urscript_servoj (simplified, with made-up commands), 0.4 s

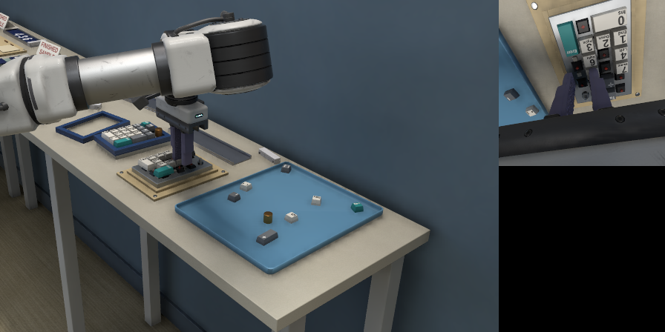R joints 23 100 -102 110 -85 75 -108, 644 237 51, 0 0 -100, -23 97 0, 21. Torso joints 627. Base. Camera 225 -798 593, 43 78 -45, 88 -47 3
servoj([0.4042, 1.7395, -1.7817, 1.9191, -1.4774, 1.3129, -1.8840])
rq_move(207)
set_torso([0.627])
set_base([0.000, 0.000, 0.0000])

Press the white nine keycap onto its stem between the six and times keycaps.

servoj([0.4101, 1.7600, -1.7601, 1.9217, -1.4486, 1.3349, -1.8823])
rq_move(206)
set_torso([0.626])
set_base([0.000, 0.000, 0.0004])
